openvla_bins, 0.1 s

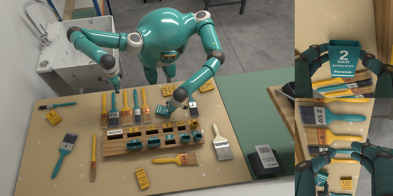R -177 -58 985, 4 48 88, -22 -85 47, 28, tips 0 -24 145, 12 22 146, -12 22 147. L 131 85 1049, -14 43 89, -29 85 -45, 54, tips 0 36 145, 12 -35 147, -12 -35 146. Base. Camera 1010, -5 -47 -88

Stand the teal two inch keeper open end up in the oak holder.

128 128 128 128 128 128 58 128 128 128 128 128 128 128 128 128 128 125 112 106 136 125 79 128 128 128 128 128 128 128 128 128 128 128 128
